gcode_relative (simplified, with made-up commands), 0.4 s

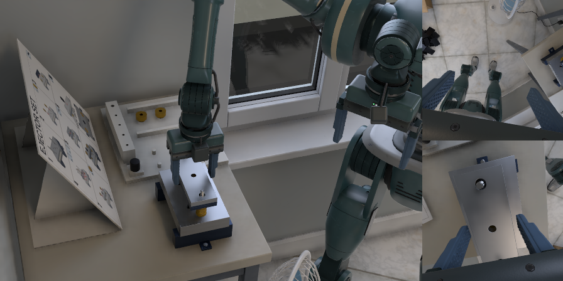R 376 -394 127, -1 -1 -100, -76 64 0, 70. L 385 -34 389, 0 0 -100, 0 -100 0, 110. Base. Camera 1318 185 1171, -66 -38 -65, -53 85 4

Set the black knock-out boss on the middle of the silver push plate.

T1 G91 G1 X-1.2 Y-3.0 Z26.3
